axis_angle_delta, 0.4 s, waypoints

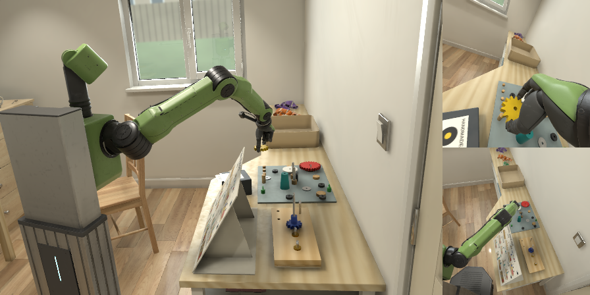R 613 -425 198, 1 16 -99, 100 -5 0, 30, tips 15 17 124, 15 79 125, 6 45 62, -10 43 55. Base. Camera -865 -897 737, 86 39 -32, 39 -92 -6

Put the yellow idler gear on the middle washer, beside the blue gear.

position: 0.0 0.0 0.0; rotation: -0.96 0.11 -0.26 0.1; gripper: 1.5; thumb: 0.1 2.0 -0.4; index: 0.2 -1.9 -0.4; ring: 0.0 -0.1 0.1
base: 1.1 -0.1 -13.9
